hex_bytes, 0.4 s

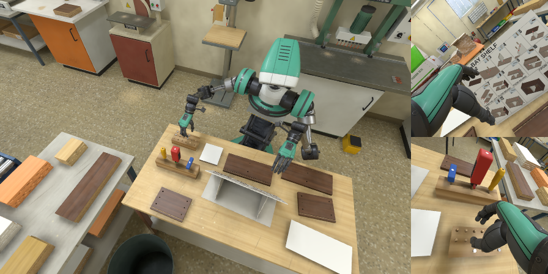R -73 1066 837, 19 98 -11, -67 5 -74, 38, tips 15 21 124, 24 74 126, 6 74 125, -10 40 67, -21 38 60. L 402 948 548, -18 94 -29, 50 34 79, 96, tips 15 12 123, 21 -106 124, 4 -106 125, -13 -107 122, -28 -104 102. Base. Camera 1209, 2 80 60, 100 -3 0

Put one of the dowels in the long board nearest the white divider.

9C278B91F7375D2A2DD2580083E8018007A5801800796802800800800800800800800800800800800800000800800800800800800800800800800800800800800800800800800
